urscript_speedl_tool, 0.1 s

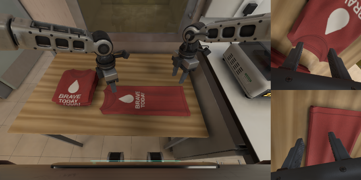R 209 423 360, 0 99 -14, 34 -14 -93, 49. L -107 421 309, 0 100 -5, 39 -5 -92, 50. Base. Head 0 56. Camera 1261, 0 83 56, 100 0 0

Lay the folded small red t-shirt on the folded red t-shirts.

speedl(in_tool([-0.064, -0.029, -0.018, 0.04, 0.03, -0.59]), a=5) # right
rq_move(141) # right
speedl(in_tool([0.014, 0.092, -0.010, 0.09, 0.06, -0.53]), a=5) # left
rq_move(139) # left
set_base([0.000, 0.000, 0.00])
set_head([0.00, 0.00])
